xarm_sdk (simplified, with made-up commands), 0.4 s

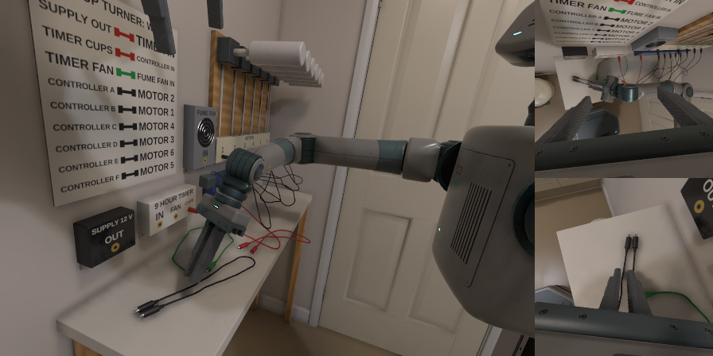R 608 126 54, 20 42 -89, 90 -43 0, 13. L 594 165 514, 18 -49 -85, 0 -87 50, 128. Base. Camera 336 510 403, 31 -92 -25, -93 -34 10
right.set_servo_cartesian([608.0, 125.7, 54.3, -179.7, -27.6, 64.3])
right.set_gripper_position(89)
left.set_servo_cartesian([593.8, 165.1, 513.6, 149.5, -8.7, 5.3])
left.set_gripper_position(850)
base.move(0.0, 0.0, 0.0)

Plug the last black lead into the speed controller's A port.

right.set_servo_cartesian([608.7, 126.4, 47.6, -179.9, -28.0, 64.7])
left.set_servo_cartesian([593.5, 164.2, 513.9, 149.5, -8.7, 5.3])
